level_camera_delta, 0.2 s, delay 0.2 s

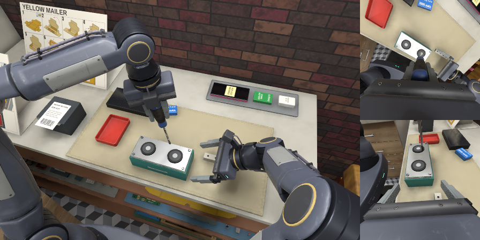R 34 669 359, -78 58 24, 29 0 96, 110. L -75 487 399, 10 99 1, 98 -10 15, 29. Base. Camera 1542, -3 79 61, 100 4 0

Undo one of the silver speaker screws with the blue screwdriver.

R497517499500504501500 L486496507499500511471 B500500500
